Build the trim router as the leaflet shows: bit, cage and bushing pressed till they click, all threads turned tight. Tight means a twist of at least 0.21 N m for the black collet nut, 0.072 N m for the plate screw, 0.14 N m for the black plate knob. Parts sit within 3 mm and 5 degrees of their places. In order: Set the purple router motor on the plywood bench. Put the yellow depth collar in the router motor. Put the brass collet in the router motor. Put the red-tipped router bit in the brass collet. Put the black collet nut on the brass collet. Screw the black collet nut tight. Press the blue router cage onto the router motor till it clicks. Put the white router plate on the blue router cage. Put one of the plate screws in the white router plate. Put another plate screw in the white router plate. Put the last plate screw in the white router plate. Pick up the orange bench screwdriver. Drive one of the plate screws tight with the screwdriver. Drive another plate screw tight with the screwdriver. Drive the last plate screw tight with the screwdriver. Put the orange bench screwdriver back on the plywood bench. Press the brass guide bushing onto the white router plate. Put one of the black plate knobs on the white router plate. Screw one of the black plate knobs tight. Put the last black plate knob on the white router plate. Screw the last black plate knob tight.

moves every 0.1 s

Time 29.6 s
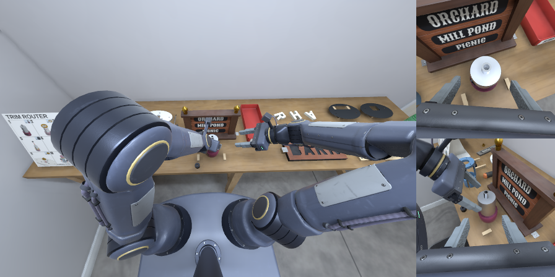C556 R533629337427562529537500593059e581535268 L503648344520583551593500463092e474534273 E497556

L502477509501501500512
L502469517501502500500
L499465526501503500500
L496463533501505499500
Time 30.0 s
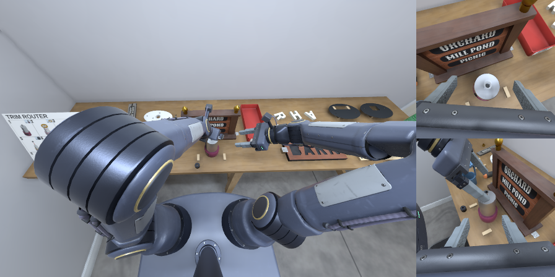C556 R533629337427561529537500593059e581535268 L504635352522583552591500460104e476533266 E497556

L493461538502507499500
L491461540502507499500
L491463540502507499500
L491465541502507499500
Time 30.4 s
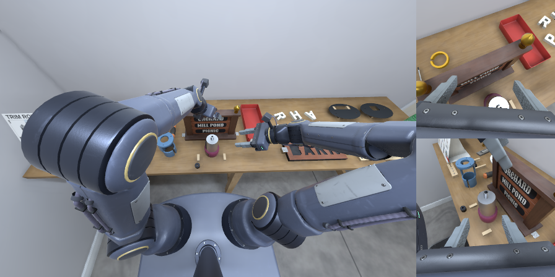C556 R533629337427562529537500593059e581535268 L500619370529581551587500450104e471533272 E497556

L489466542502508499500
L485472544502508499500
L481479546502508499500
L478487547502508498500
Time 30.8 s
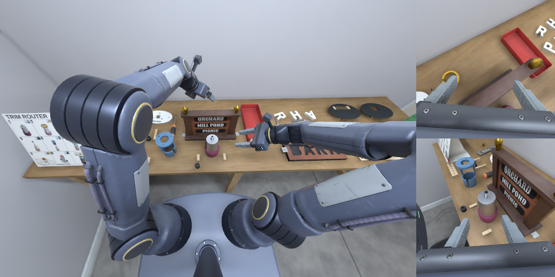C556 R533629337427562529537500593059e581534268 L494609389536580548580500440104e466536284 E497556

L475492548502508498500
L474496548502507498500
L474499547502507498500
L472504546502508498500
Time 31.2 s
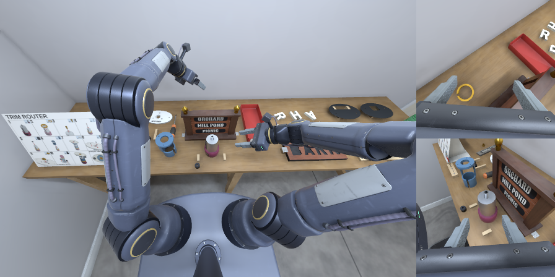C556 R533629337427562529537500593059e581534268 L483608409543578545573499432104e459545303 E497556

L473512541502508498500
L475526533503509498500
L480539521503509498500
L485547508502508498500
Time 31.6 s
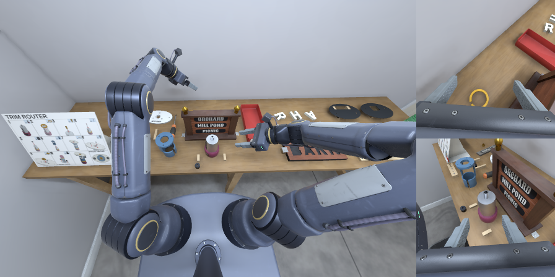C556 R533629336427562529537500593059e581534267 L474621421551576541563500423104e451560319 E497556

L489551499502508498500e489522516
L492553493501508498500e490521513
L492554493501507499500
L492554493501507499500
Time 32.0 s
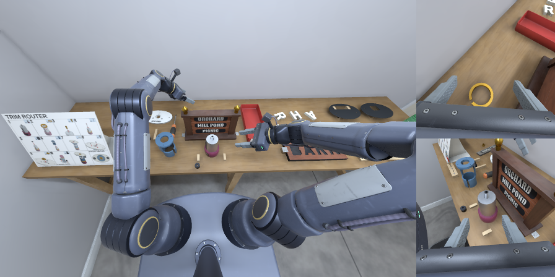C556 R533629336427562529537500593059e581534267 L470644420557574536554500416104e446569325 E497556

L492553493502507499500
L492553493501507498500
L493550495501506498500
L496540499501504499500
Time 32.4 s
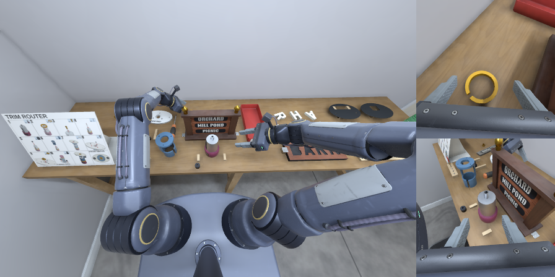C556 R533629336427562529537500593059e581534267 L468666418562572532546500411104e440582331 E497556

L499529503
L501514503500501500500
hold
hold
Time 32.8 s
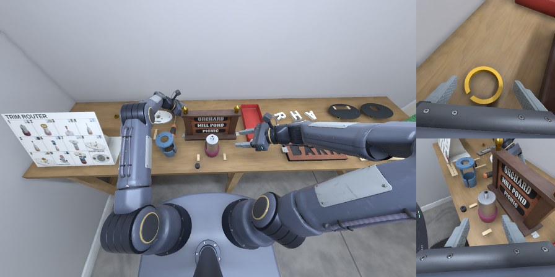C556 R533629336427562529537500593059e581534267 L468671419562572531545500411104e439589333 E497556

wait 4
L500499500
hold
L500499499
hold
hold
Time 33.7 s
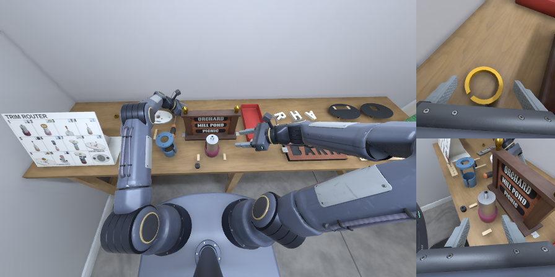C556 R533629336427562529537500593059e581534267 L468671419562572531545500411104e439589333 E497556

L502508500
L503516502
L504521503
L504518503
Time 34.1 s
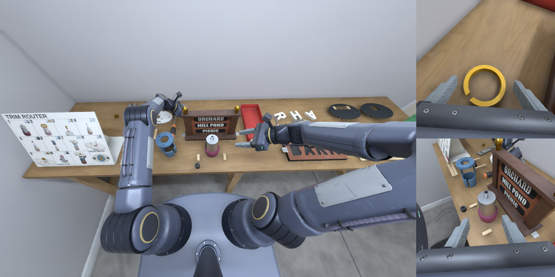C556 R533629336427562529537500593059e581534267 L469677420562572531545500411104e440595334 E497556

L503511501
L501503500
hold
L499499499501500500460
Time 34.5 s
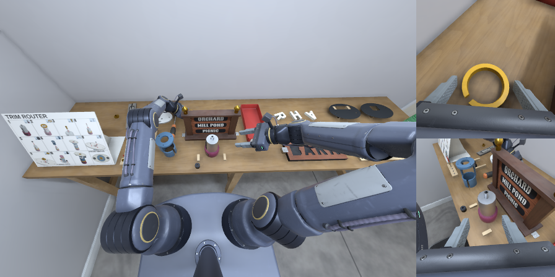C556 R533629336427562529537500593059e581534267 L470680421562572531545500411104e440598335 E497556

L499499499501500500460
L500499498500500500460
L500499498500500500460
L500499499500500500460
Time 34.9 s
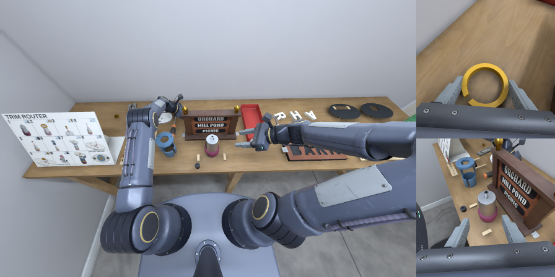C556 R533629336427562529537500593059e581534267 L470680420562572531545500411082e440597335 E497556

L500499499500500500490
L500499499500500500490
L499499499500500500490
hold
hold
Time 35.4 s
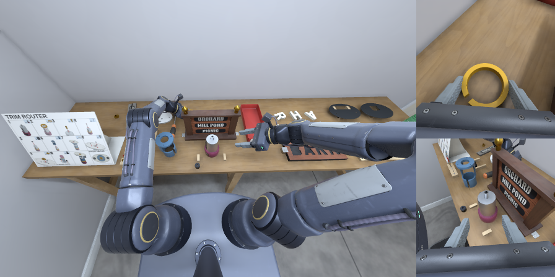C556 R533629336427562529537500593059e581534267 L470680421562572531545500411082e440597335 E497556

hold
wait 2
L499488496
L498476492
L497467486500499500500
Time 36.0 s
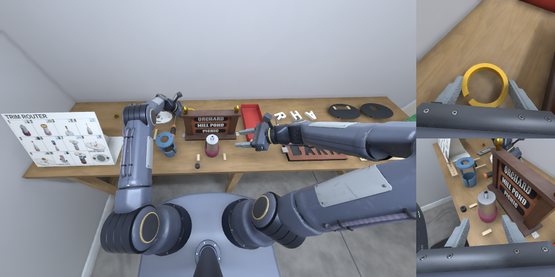C556 R533629336427562529536500593059e581534267 L469674419562572532545500411082e440592334 E497556

L496466482500499500500
L498458488500497500500e504461486
L503451497500496500500
L506446503500495500500
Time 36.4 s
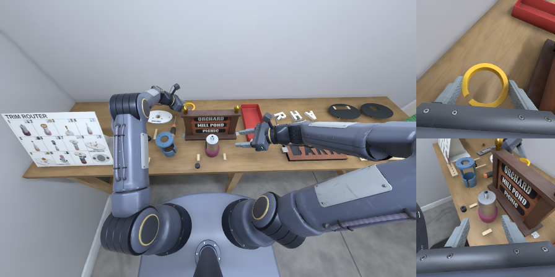C556 R533629336427562529537500593059e581534267 L469656416560572535550500413082e441576328 E497556

L507446504500494500500
L507445505500493500500
L507445505500493500500
L507446506500494500500
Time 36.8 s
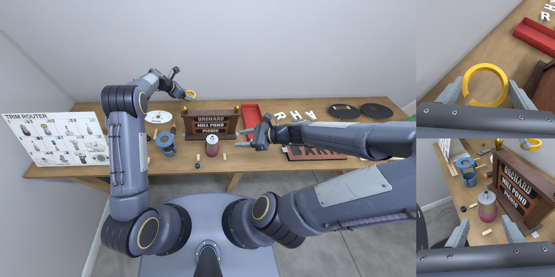C556 R533629337427562529536500593059e581534267 L472633418557572540558500418082e445564322 E497556

L507445506500494500500
L507446504500494500500
L510447499500493500500
L515452489500492500500
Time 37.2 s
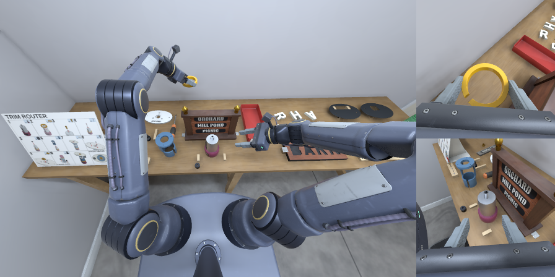C556 R533629336427562529537500593059e581534267 L476611419552572545565500424082e449557316 E497556

L521459478501492500500e519470470
L526473466501492500500
L527487459500493500500
L527495455499493500500
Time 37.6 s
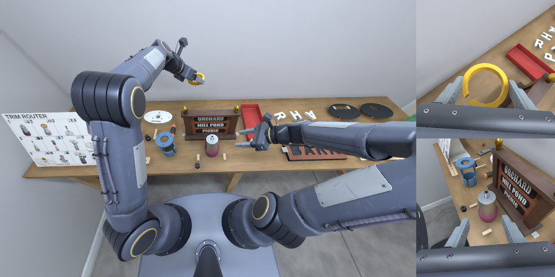C556 R533629337427562529536500593059e581534267 L487601405547572552574500432082e456543301 E497556

L527499454499494500500
L526504453500494500500
L524510453500494500500
L520516454500493500500
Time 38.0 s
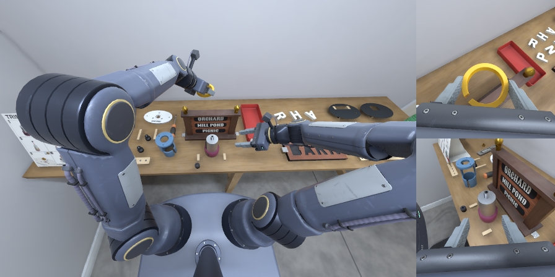C556 R533629337427562529536500593059e581534268 L498604386542572556580500440082e460534283 E497556

L517522455500493500500
L513529456500494500500
L509533458499494500500
L507535460499494500500
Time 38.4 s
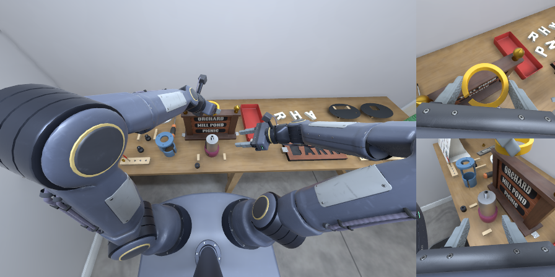C556 R533629337427562529536500593059e581534268 L503616368536572559585500448082e461531272 E497556

L507536461500494500500
L506537461500494500500
L504536464500494500500
L501536472
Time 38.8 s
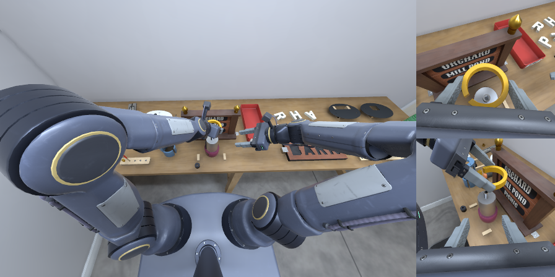C556 R533629337427562529537500593059e581534268 L506632353531572563589501455082e461531271 E497556

L498534482500498500500
L497529492
L499524496
L500514498
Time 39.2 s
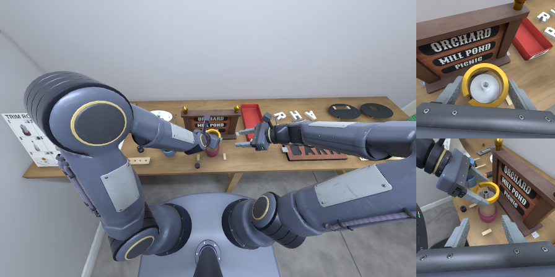C556 R533629337427562529537500593059e581534268 L505644350530572563590500456082e458534284 E497556

hold
hold
hold
L499507500
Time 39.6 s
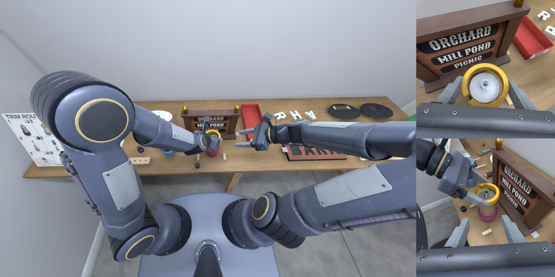C556 R533629337427562529537500593059e581534268 L505645350530572563590500456082e458535286 E497556

L499515500
L499514499
L499508498
L499504498
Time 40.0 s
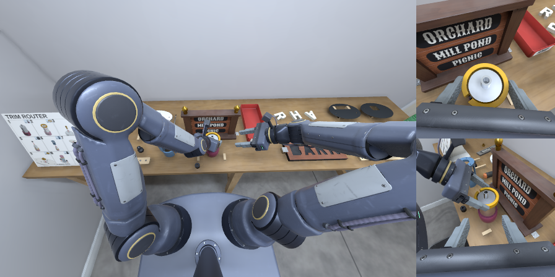C556 R533629337427562529537500593059e581534268 L505650350530572563590500456082e458538292 E497556

L499503499499500500500
hold
hold
hold
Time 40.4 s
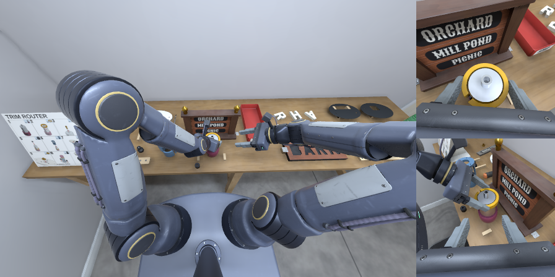C556 R533629337427562529537500593059e581534268 L505651350530572562590500456082e458538293 E497556

L500508499
L500518499
L499524499e508516525
L499525499e509518524
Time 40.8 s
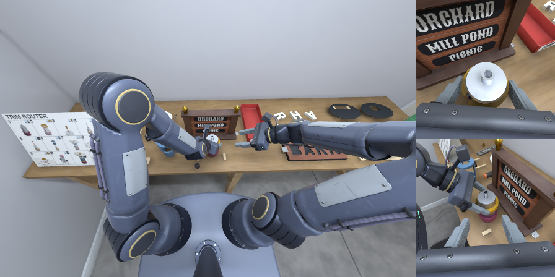C556 R533629337427562529536500593059e581535268 L505659350530572562590500456082e460543299 E497556

L499524499
L499521499e502519523
L499516499e498516520
L499510499e496512514
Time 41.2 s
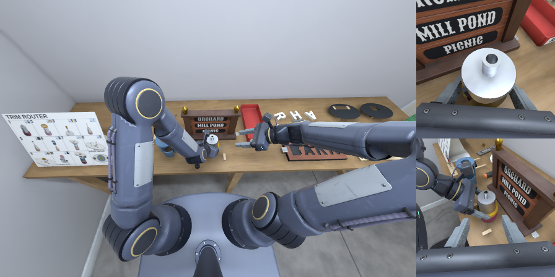C556 R533629337427562529537500593059e581534268 L505667350530572562590500456082e461550308 E497556

L499505499
hold
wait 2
L499500499500500500518
hold
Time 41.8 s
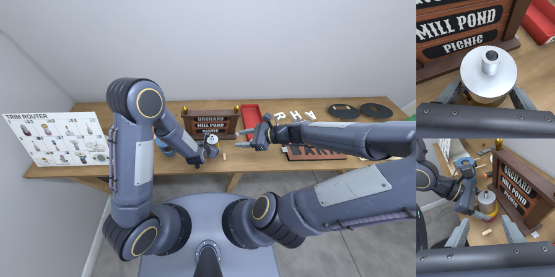C556 R533629337427562529537500593059e581534268 L505667350530572562590501456082e461551310 E497556

hold
hold
hold
L500499498
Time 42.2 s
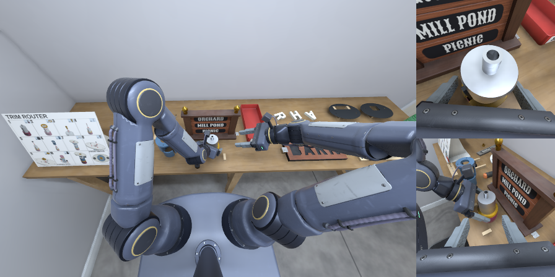C556 R533629337427562529537500593059e581534268 L505668350530572562590500456100e461552310 E497556

L498496495
L495490491
L493484486
L492480482
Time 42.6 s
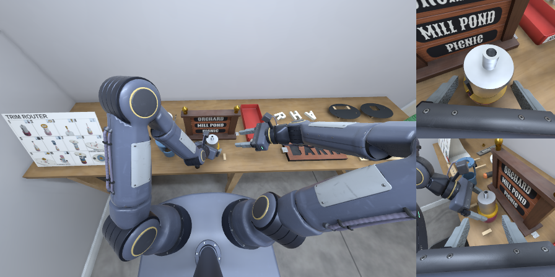C556 R533629337427562529536500593059e581534268 L504664347530572562590500456100e459548307 E497556

L491480482
L492483485
L494488489
L497494495
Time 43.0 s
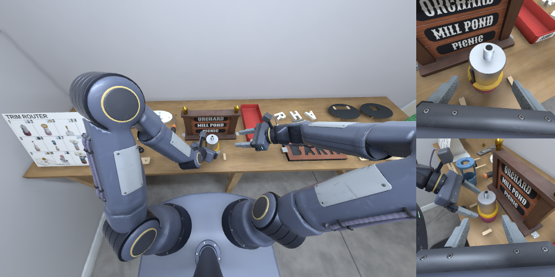C556 R533629337427562529536500593059e581534268 L501657341530572562590500456100e455542299 E497556

hold
hold
L488499495
L476497491
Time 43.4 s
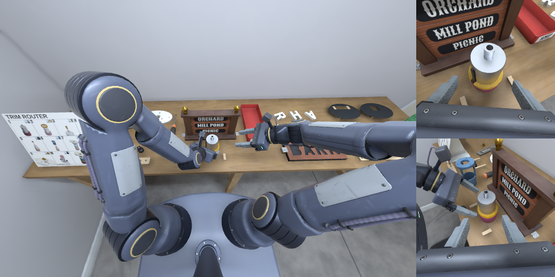C556 R533629337427561529537500593059e581534268 L499657340530572562590501456100e453541298 E497556

L467495488500501500500
L463494487499503501470
L461490485497508503500
L462486485496513504460
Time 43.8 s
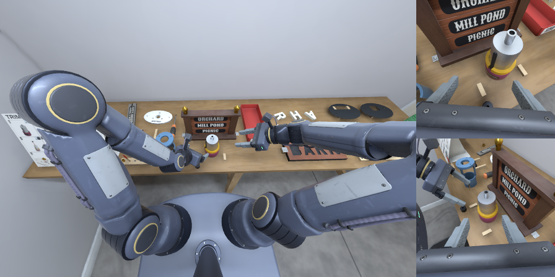C556 R533629337427561529536500593059e581534268 L485654335532574559587501451096e438538292 E497556

L464483485495516505460
L467484485494516506460
L473487489496513505460
L480491492497509504473
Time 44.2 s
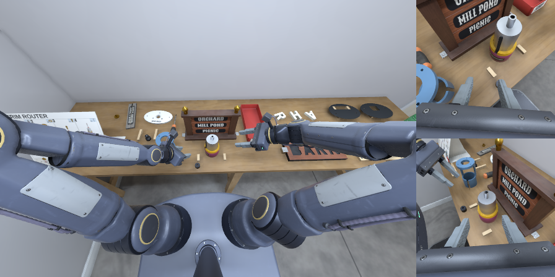C556 R533629337427561529536500593059e582535268 L472648330538580546574503433038e419535272 E497556

L485494494497507503500
L487494494498506503500
L486493494498506503500
L483491493497508503500
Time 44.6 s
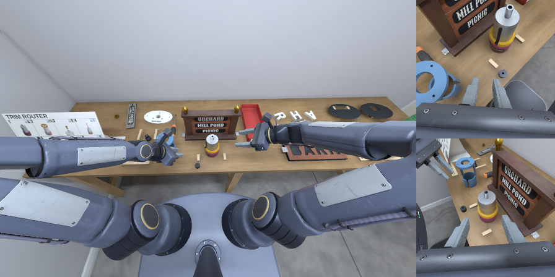C556 R533629337427562529536500593059e582535268 L466645327539583540567504426026e413536263 E497556

L478490491496510504500
L474488489496512504500
L471487489496514505500
L467487489496516506500
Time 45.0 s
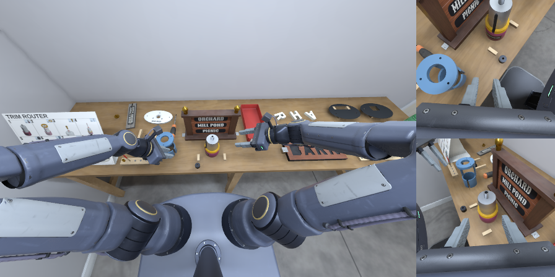C556 R533629337427562529536500593059e582535268 L455640324539588528554503416026e416534253 E497556

L464489490496518507500
L462492493496518507500
L461496496497517508500
L459499498498517509500
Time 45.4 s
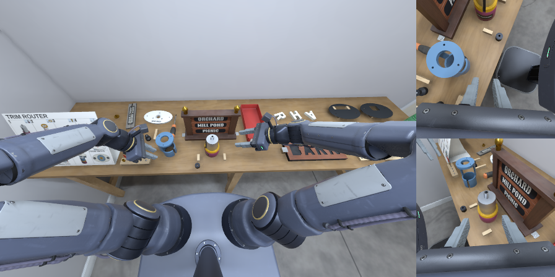C556 R533629337427562529537500593059e582535268 L440637321536592514530503405026e418533252 E497556

L459503501499517509500
L460505504499517508500
L459507506500517509500
L459508507501517509500
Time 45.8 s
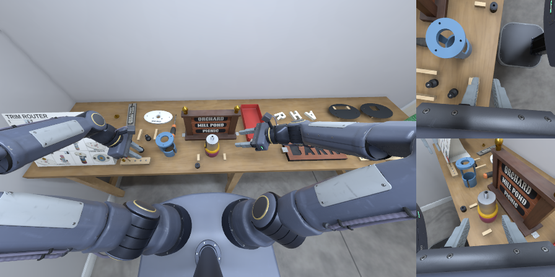C556 R533629337427562529537500593059e582535268 L422639323526596505505504400026e411536256 E497556

L459509507501517509500
L459509508501517509500e479514510
L460508508501517509500
L458508508501517509500
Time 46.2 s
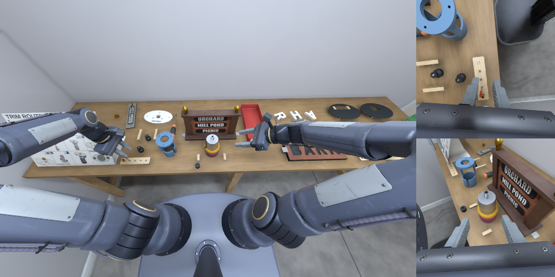C556 R533629337427562529537500593059e582534268 L405642326515599501480505402026e403542260 E497556

L458508508500517509500
L460509508500517509500
L466516507501515508500
L473525505501512506500
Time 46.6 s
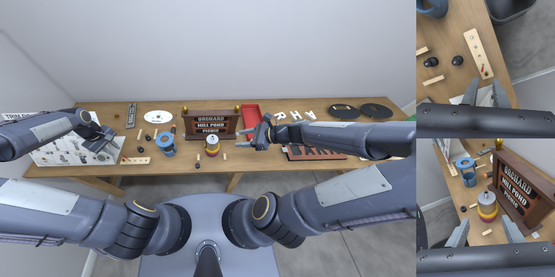C556 R533629337427562529537500593059e582534268 L388647330503600500456501410026e396547264 E497556

L484533502501506504500e481519511
L494537501
L500536499
L501528499500500500500
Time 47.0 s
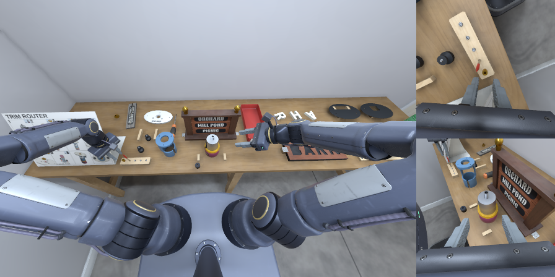C556 R533629337427562529537500593059e582534268 L384662331500600500451500413026e389555269 E497556

L501517498
L501505499
hold
hold
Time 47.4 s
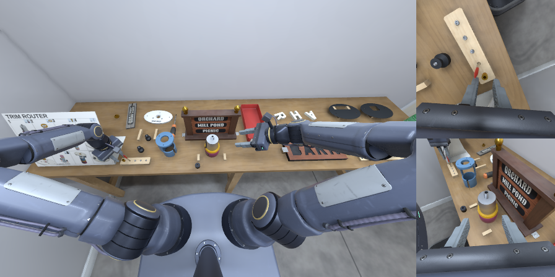C556 R533629337427562529537500593059e582534268 L384667330500600500451500413026e387557271 E497556

L500507500
L500516501
L500520501
L500518501
